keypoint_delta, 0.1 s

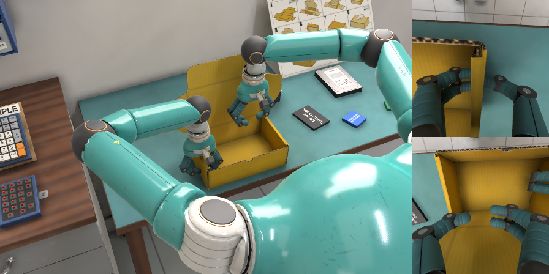R 98 829 940, -1 100 1, -93 -1 -38, 29, tips 0 -24 129, 12 23 130, -12 22 130. L -50 934 840, 0 100 -1, -93 0 -37, 4, tips 0 7 127, 12 -14 130, -12 -14 130. Base. Camera 952, -3 69 73, 100 4 0

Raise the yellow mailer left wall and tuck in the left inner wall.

R546490519505501500497501497t500500500i500500500m500500500 L492501514503500502495500499t500487490i500511494m500510495 B500500500
